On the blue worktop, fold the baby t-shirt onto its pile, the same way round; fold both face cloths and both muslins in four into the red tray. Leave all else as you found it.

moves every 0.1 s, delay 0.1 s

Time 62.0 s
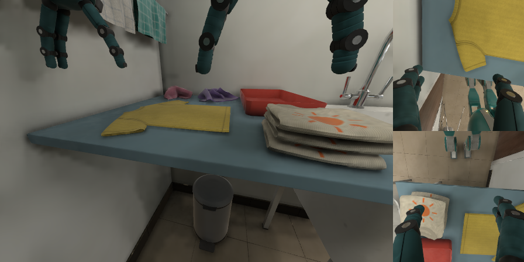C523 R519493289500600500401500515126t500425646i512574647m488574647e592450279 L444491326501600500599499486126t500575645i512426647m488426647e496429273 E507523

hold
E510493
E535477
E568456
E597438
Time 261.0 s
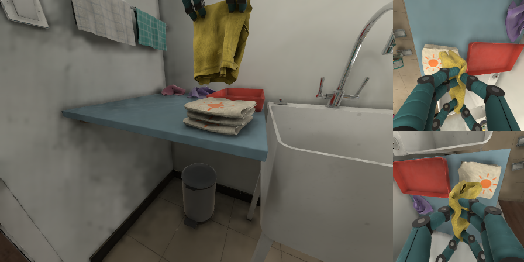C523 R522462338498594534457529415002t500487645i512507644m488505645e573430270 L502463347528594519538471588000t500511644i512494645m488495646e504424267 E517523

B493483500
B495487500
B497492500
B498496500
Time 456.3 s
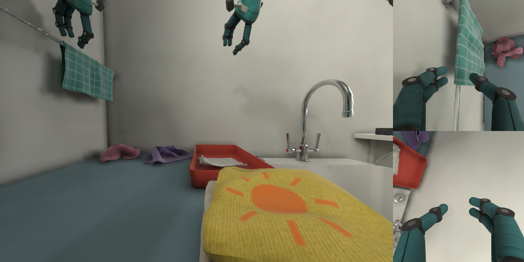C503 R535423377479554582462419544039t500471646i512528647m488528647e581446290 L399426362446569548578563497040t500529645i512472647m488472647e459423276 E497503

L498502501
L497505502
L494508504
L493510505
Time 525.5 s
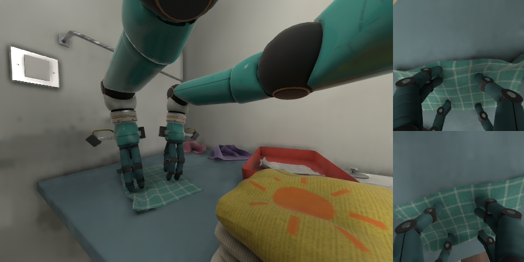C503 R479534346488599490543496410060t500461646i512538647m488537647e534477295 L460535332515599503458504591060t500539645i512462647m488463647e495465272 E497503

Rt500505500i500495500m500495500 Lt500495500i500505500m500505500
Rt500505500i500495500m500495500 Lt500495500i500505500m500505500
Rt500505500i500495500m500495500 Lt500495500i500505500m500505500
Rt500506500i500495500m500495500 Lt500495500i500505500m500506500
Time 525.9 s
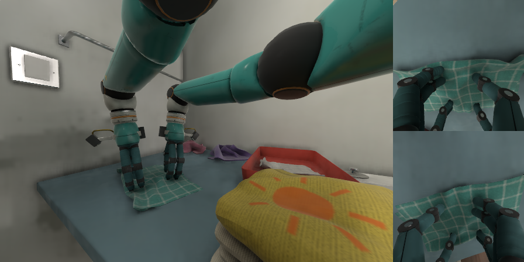C503 R479534346488599490543496410050t500466646i512534647m488532647e534477295 L460535332515599503458504591049t500533645i512466647m488468647e495465272 E497503

Rt500506500i500495500m500495500 Lt500495500i500505500m500506500
Rt500506500i500495500m500495500 Lt500495500i500505500m500506500
Rt500506500i500495500m500495500 Lt500495500i500505500m500506500
Rt500506500i500495500m500495500 Lt500495500i500505500m500506500
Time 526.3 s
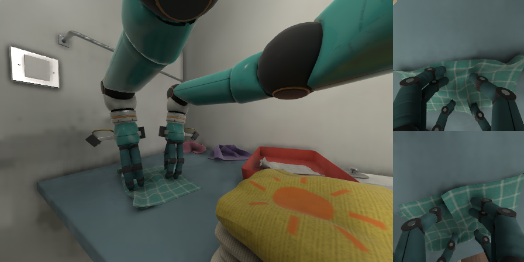C503 R479534346488599490543496410038t500472646i512529647m488525647e534477295 L460535332515599503458504591038t500528646i512470647m488476647e495465272 E497503

Rt500506500i500495500m500495500 Lt500495500i500505500m500506500
Rt500506500i500495500m500495500 Lt500495500i500505500m500506500
Rt500506500i500495500m500495500 Lt500495500i500505500m500506500
Rt500506500i500495500m500495500 Lt500495500i500505500m500506500
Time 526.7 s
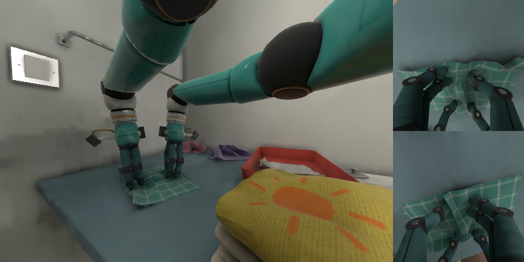C503 R479534346488599490543496410028t500478646i512525647m488521647e534477295 L460535333515599503458504591029t500523646i512473646m488481647e495465272 E497503

Rt500506500i500495500m500495500 Lt500495500i500505500m500506500
Rt500506500i500495500m500495500 Lt500495499i500505500m500506499
Rt500506500i500495500m500495500 Lt500494499i500504500m500506499
Rt500506500i500495500m500495500 Lt500495500i500504501m500506500
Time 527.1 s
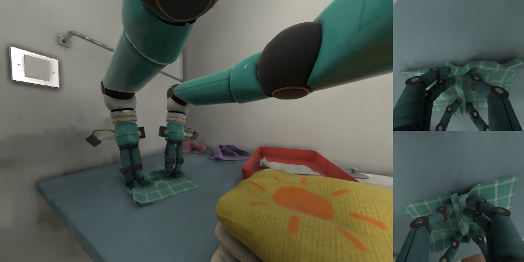C503 R479534346488599490543496410015t500485646i512521647m488515647e534477295 L460535333515599503458504591018t500518645i512478646m488488647e495465272 E497503

Rt500506500i500495500m500495500 Lt500495500i500504500m500506500
Rt500506499i500495500m500495500 Lt500496500i500505500m500506500
Rt500507499i500495500m500494500 Lt500495500i500506500m500507499
Ri500495500m500494500 Lt500494500m500507499
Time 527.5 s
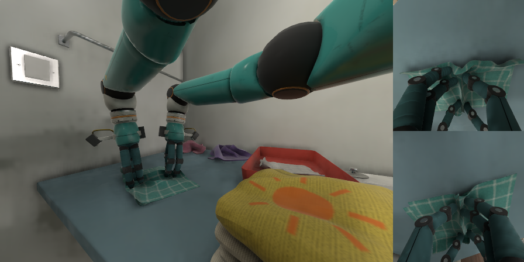C503 R479534346488599490543496410007t500490646i512518647m488510647e534477295 L460535333515599503458504591011t500514646i512480647m488493647e495465272 E497503

Rt500506500i500494500m500493500 Li500506500
Rt500502500m500492499 Lt500499499i500507499
Rt500502499i500494500m500491498 Li500507499
Rt500510496i500494498m500490496 Lt500491497i500506498m500506498
Rt500521489i500485494m500482491 Lt500479491i500514494m500514493
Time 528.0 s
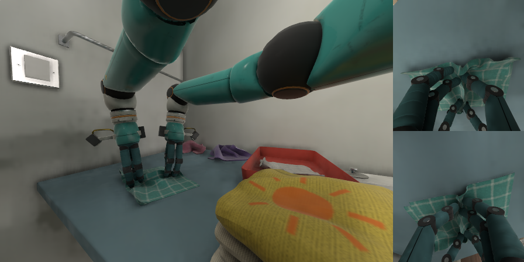C503 R479533346488599490543496410002t500491647i512514648m488507649e534477295 L460535333515599503458504591005t500513646i512484647m488498647e495465272 E497503

Rt500531481i500478489m500474485 Lt500470484i500521490m500521488
Rt500533478i500476488m500472483 Lt500469481i500523489m500523486
Ri500478489 Lm500524485
hold
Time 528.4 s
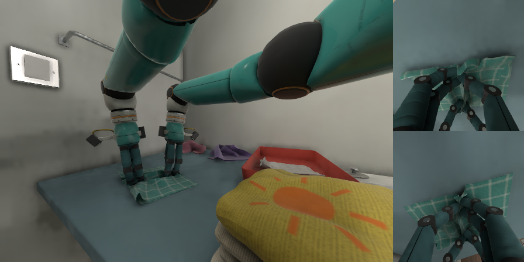C503 R479534346488599490543496410000t500493646i512511646m488508649e534477294 L460535333515599503458504591000t500507645i512492644m488498647e495465272 E497503

hold
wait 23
R501500500 L499499500
R501497500 L499496500
R501492501 L500492500500500500500
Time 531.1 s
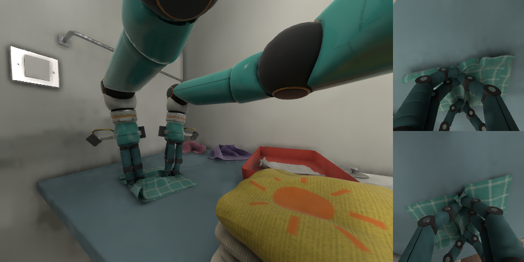C503 R479533346488599490543496410000t500493646i512511646m488508648e534477294 L460534333515599503458504591000t500505644i512494643m488499646e495465272 E497503

R502489500 L500489499i500514493m500523486
R502487500501500500500t500532479 L500487499501500500500
R502488500 L500488500t500475484
R502488501501501500500 L500488500
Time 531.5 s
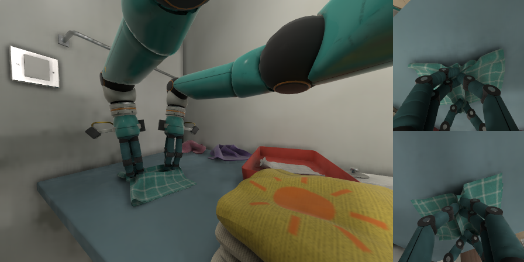C503 R478528346487599491543497410000t500493646i512510645m488507648e535475295 L460530333515599504458503591000t500505644i512495643m488499646e496463271 E497503

R501489500m500472485 L499488499
R501490501 L499490499500500501500
R502493501 L499493500
R502497501
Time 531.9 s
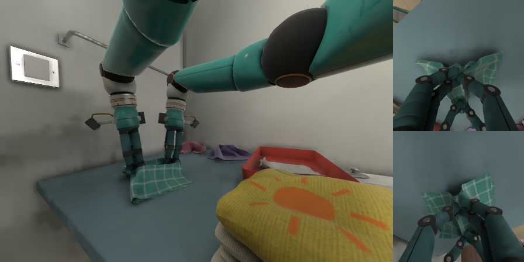C503 R479523346487599492542498409000t500494646i512509645m488507648e536473295 L461525333514599504458502591000t500505644i512494643m488499646e496461270 E497503

L499499500500500500500
R501500501
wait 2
R501496501501500500500 L499497499
R501492501 L499492499501500501500
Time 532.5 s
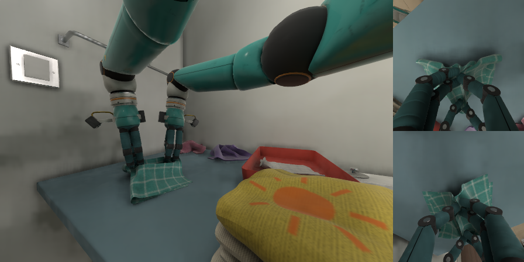C503 R479523346487599491543498410000t500494646i512509645m488507648e536472295 L461524333514599504458502591000t500505644i512494643m488499646e496461270 E497503

R501486500502501501500 L499487499502500501500
R502483500503501501500 L500483499502499501500e503490495
R502481501503501501500 L500482499502499501500e503489495
R502481501502501501500e508488502 L499482499502500501500e503490495
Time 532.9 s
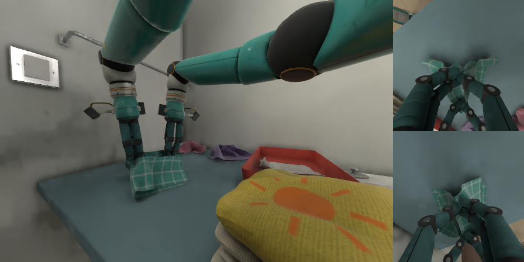C503 R479516346486599495542502409000t500494646i512509645m488507648e539469296 L461517333513599508457498590000t500505644i512494643m488499646e498457268 E497503

R501482501502500501500e508488500 L499483499502500501500e502491495
R501480501503501501500 L499481499503500501500e502490495
R502481501503502501500 L500481500503502502500e502490495
R503482501503503501500 L501482501502503502500e501493497
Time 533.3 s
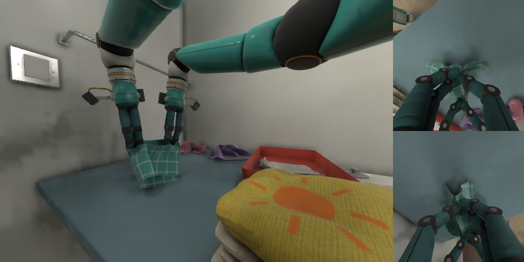C503 R479509346484599498541505409000t500494646i512509645m488507648e541466296 L460510333512599512458494591000t500505644i512494643m488499646e498454267 E497503

R505483502503504501500 L501483502502503501500e501494497
R505481502503504501500 L501482504503503501500
R506482502502504501500 L501482505502503501500
R507481502502504501500 L502482506502503501500
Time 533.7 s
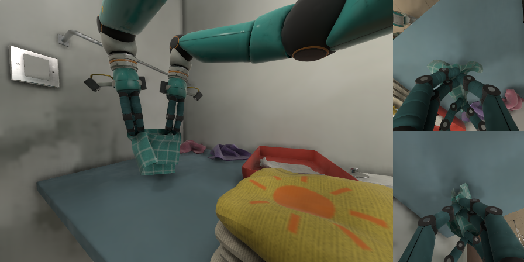C503 R480501346483598503537509407000t500494646i512509645m488507648e545462297 L461502334510598515462490592000t500505644i512494643m488499646e499451265 E497503

R508482503503504501500 L503483507503503501500
R509483503503504501500 L502483507503503501500
R507486502502504501500 L502486506502503501500
R506489502502503501500 L501490505501502501500
